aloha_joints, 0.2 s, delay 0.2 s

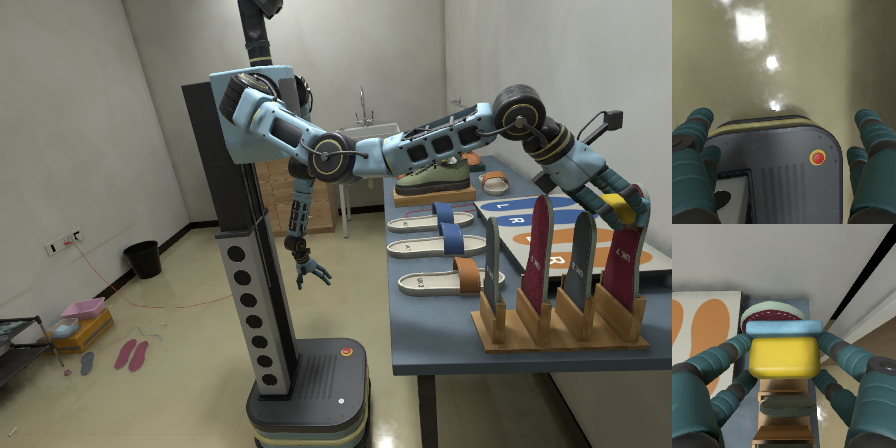R joints 52 30 -4 52 34 -66 73, 709 -464 1039, 67 0 -74, 0 -100 0, 50, tips 18 -33 130, 19 34 131, -19 34 131, -19 -32 131. L joints -2 16 -113 36 -17 -40 -55, 14 275 497, 16 24 -96, 99 -7 14, 112, tips 19 66 131, 19 -66 131, -19 -66 131, -19 66 131. Torso joints 778. Base. Camera 365 -1043 1281, -15 92 -37, 98 11 -14
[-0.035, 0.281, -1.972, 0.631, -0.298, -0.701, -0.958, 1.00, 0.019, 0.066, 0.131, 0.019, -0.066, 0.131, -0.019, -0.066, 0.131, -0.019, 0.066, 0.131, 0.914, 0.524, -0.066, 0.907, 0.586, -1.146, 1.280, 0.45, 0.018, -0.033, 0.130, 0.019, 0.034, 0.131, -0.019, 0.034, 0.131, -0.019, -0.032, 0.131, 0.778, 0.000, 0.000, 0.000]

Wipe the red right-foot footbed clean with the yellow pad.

[-0.033, 0.282, -1.972, 0.632, -0.295, -0.700, -0.961, 1.00, 0.019, 0.066, 0.131, 0.019, -0.066, 0.131, -0.019, -0.066, 0.131, -0.019, 0.066, 0.131, 0.898, 0.503, -0.062, 0.831, 0.589, -1.063, 1.241, 0.32, 0.018, -0.012, 0.125, 0.017, 0.001, 0.122, -0.021, 0.000, 0.120, -0.021, 0.000, 0.120, 0.778, 0.000, 0.000, 0.000]
